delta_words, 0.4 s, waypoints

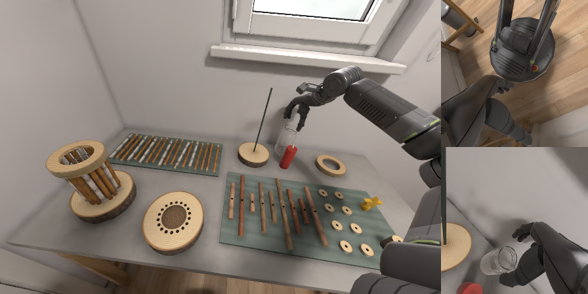R 320 316 551, 0 100 0, -15 0 99, 78, tips 15 0 124, 24 94 126, 6 94 125, -10 40 66, -21 39 59. L -299 630 -65, -48 88 -4, -88 -48 2, 96, tips 15 12 123, 21 -106 124, 4 -106 125, -13 -107 122, -28 -104 102. Base. Head -24 32. Camera 1270, 4 65 76, 100 -7 0

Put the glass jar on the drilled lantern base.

R right 5 down 40 away 3 tipaway 0 close 1t500500500i500500500m500500500r500500501l500500500 L right 0 tipaway 0 B500500500
